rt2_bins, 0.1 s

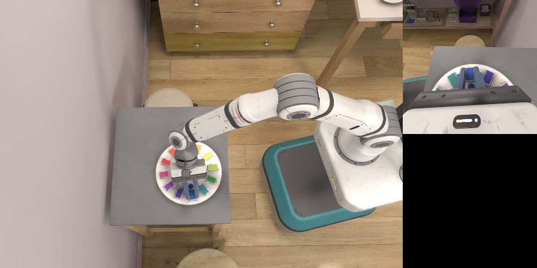R 656 40 834, 5 66 -75, 100 -9 -1, 19. Base. Camera 675 260 2072, -7 -32 -95, -97 24 0

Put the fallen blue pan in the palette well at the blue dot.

0 128 128 128 128 128 128 176 128 128 128
